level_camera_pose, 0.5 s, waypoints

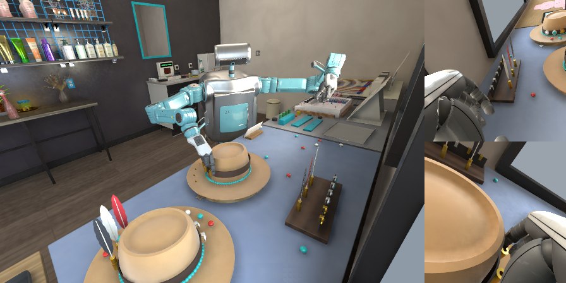R -41 430 656, 11 99 5, 44 0 -90, 49, tips 16 4 125, 15 91 127, 7 45 63. L 486 257 898, -42 91 2, 6 1 100, 20, tips 17 -22 107, 17 -72 108, 6 -43 74. Base. Camera 1320, -3 44 90, 100 6 0
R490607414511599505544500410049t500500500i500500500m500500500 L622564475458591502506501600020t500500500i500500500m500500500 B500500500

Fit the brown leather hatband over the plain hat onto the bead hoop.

R490614414511599505543500410034t503540494i502465498
